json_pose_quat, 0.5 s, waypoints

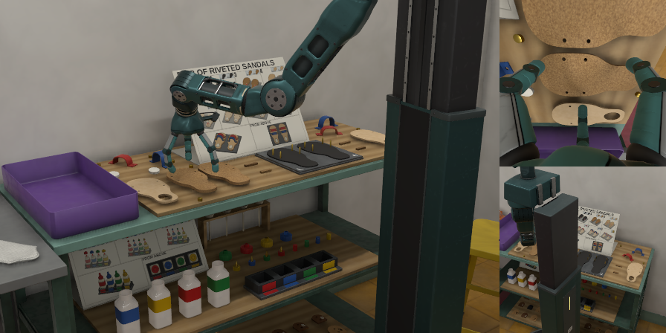R 364 -412 66, 0 0 -100, 31 95 0, 119, tips 0 -72 153, 69 40 152, -44 25 153. Base. Camera 915 1214 636, -39 -86 -32, -91 42 -1
{"arm": {"position": [0.364, -0.412, 0.066], "rotation": [0.000, -0.159, -0.987, -0.001], "gripper": 0.119, "thumb": [0.000, -0.072, 0.153], "index": [0.069, 0.040, 0.152], "middle": [-0.044, 0.025, 0.153]}, "base": [0.000, 0.000, 0.000]}

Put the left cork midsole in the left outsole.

{"arm": {"position": [0.365, -0.411, 0.065], "rotation": [0.000, -0.158, -0.987, -0.001], "gripper": 0.122, "index": [0.058, 0.033, 0.153], "middle": [-0.061, 0.035, 0.153]}}
